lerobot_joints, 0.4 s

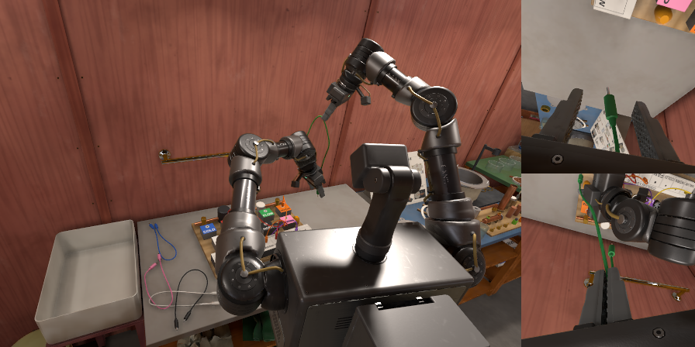R joints 147 1 -129 51 -72 65 98, 597 -101 582, 27 28 -92, -71 70 0, 2. L joints 110 -5 -109 69 -46 22 104, 609 -131 256, 15 -47 -87, 95 31 0, 56. Torso joints 720. Camera -329 333 922, 84 -19 -51, -18 -98 7
{"right_j1.pos": 146.8, "right_j2.pos": 1.5, "right_j3.pos": -129.5, "right_j4.pos": 51.2, "right_j5.pos": -72.4, "right_j6.pos": 65.2, "right_j7.pos": 98.3, "right_grip.pos": 2, "left_j1.pos": 110.1, "left_j2.pos": -4.7, "left_j3.pos": -108.5, "left_j4.pos": 68.9, "left_j5.pos": -46.5, "left_j6.pos": 21.9, "left_j7.pos": 104.2, "left_grip.pos": 50, "t1.pos": 719.9}

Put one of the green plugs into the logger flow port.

{"right_j1.pos": 146.9, "right_j2.pos": 1.4, "right_j3.pos": -129.7, "right_j4.pos": 51.0, "right_j5.pos": -72.4, "right_j6.pos": 65.4, "right_j7.pos": 98.3, "right_grip.pos": 0, "left_j1.pos": 109.9, "left_j2.pos": -3.9, "left_j3.pos": -109.2, "left_j4.pos": 70.2, "left_j5.pos": -43.6, "left_j6.pos": 20.7, "left_j7.pos": 105.1, "left_grip.pos": 50, "t1.pos": 719.4}
